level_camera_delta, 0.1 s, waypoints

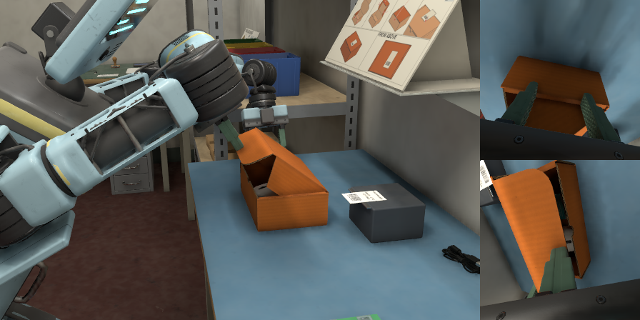R -15 315 1029, 50 87 7, -86 50 -12, 0. L 63 389 1164, 9 93 -36, 99 -4 16, 60. Base. Camera 474, -1 32 95, 100 3 0

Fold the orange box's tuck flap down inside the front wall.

R517508506500500502500 L500513500502500499501 B499500500
